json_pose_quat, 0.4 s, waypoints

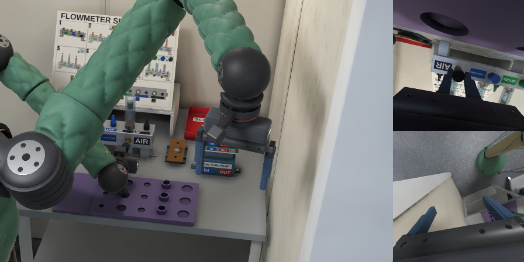R 80 -648 565, 0 0 -100, 0 100 0, 110. L 736 -185 75, 96 20 -20, -21 98 0, 27. Base. Camera -871 -811 1272, 82 20 -54, 28 -96 7
{"right": {"position": [0.080, -0.648, 0.565], "rotation": [0.001, 0.000, -1.000, -0.001], "gripper": 0.110}, "left": {"position": [0.736, -0.185, 0.075], "rotation": [0.629, -0.081, 0.770, 0.065], "gripper": 0.027}, "base": [0.000, 0.000, 0.000]}

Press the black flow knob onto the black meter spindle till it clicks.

{"right": {"position": [0.080, -0.649, 0.564], "rotation": [0.002, 0.000, -1.000, -0.001]}, "left": {"position": [0.751, -0.182, 0.074], "rotation": [0.628, -0.081, 0.771, 0.066], "gripper": 0.000}}
